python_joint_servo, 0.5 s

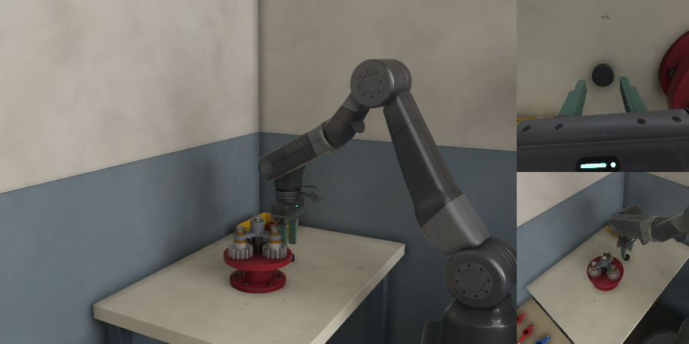R joints 18 40 79 0 61 -11, 544 -229 850, 0 0 -100, 12 99 0, 47. Torso joints 349. Base. Camera 103 1085 1347, 36 -91 -21, -93 -37 -1
arm.servo_j([0.317, 0.697, 1.375, -0.005, 1.069, -0.191])
arm.gripper.move(0.047)
torso.move(0.349)
base.move(0.000, 0.000, 0.000)

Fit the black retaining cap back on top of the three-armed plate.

arm.servo_j([0.319, 0.743, 1.404, -0.003, 0.992, -0.192])
